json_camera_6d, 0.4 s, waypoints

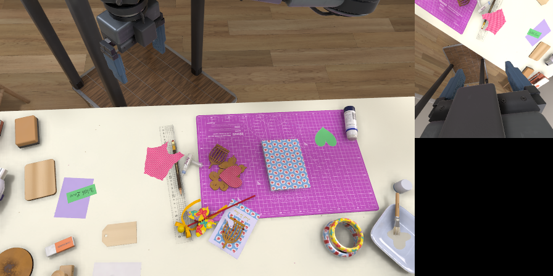R -135 -156 583, -4 44 90, -65 67 -36, 94. Camera 726, 4 -44 -90
{"arm": {"position": [-0.135, -0.156, 0.583], "rotation": [0.756, 0.601, -0.258, -0.652, 0.666, -0.361], "gripper": 0.094}}

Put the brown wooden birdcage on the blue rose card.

{"arm": {"position": [-0.121, -0.145, 0.590], "rotation": [0.722, 0.635, -0.276, -0.691, 0.635, -0.346], "gripper": 0.070}}
